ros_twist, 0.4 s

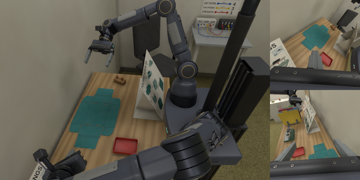R 539 -157 401, 27 84 -47, 95 -32 -4, 110. L 564 300 330, 14 -81 -57, -87 -38 32, 0. Base. Camera 349 606 904, 0 -74 -67, -100 1 0

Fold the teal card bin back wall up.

right_twist: {linear: {x: 0.073, y: -0.036, z: -0.154}, angular: {x: -0.18, y: 0.07, z: 0.05}}
right_gripper: {position: 0.110}
left_twist: {linear: {x: 0.071, y: -0.193, z: -0.146}, angular: {x: 0.38, y: 0.12, z: -0.35}}
left_gripper: {position: 0.000}
cmd_vel: {linear: {x: 0.000, y: 0.000}, angular: {z: 0.000}}
